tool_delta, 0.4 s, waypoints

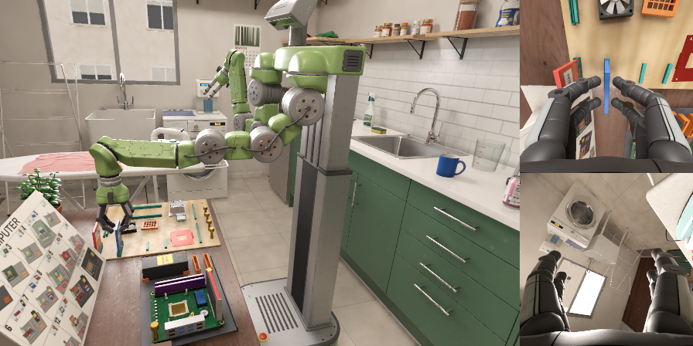R -228 151 1734, -44 62 65, -55 39 -74, 126, tips 18 -74 147, 18 74 147, -18 74 147, -18 -74 147. L -446 527 897, 0 100 0, 96 -1 28, 16, tips 18 16 147, 18 -16 147, -18 -16 147, -18 16 147. Base. Camera 1381, 1 34 94, 100 -4 0

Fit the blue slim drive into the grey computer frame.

R500500499t500500500i500500500m500500500r500500500 L500500503500500500494t500495500i500505500m500505500r500495500 B500500500
